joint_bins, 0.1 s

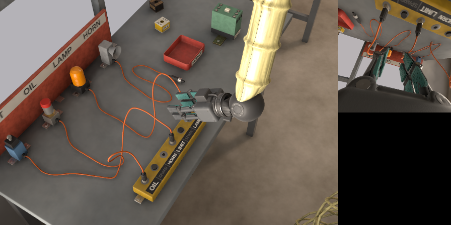R joints 146 11 19 140 45 62 -26, 646 -221 1023, 76 -35 -54, 40 92 -3, 40. Torso joints 636. Camera 561 513 1953, 10 -60 -79, -99 -11 -4

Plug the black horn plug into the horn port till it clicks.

138 135 118 122 139 104 106 90 128
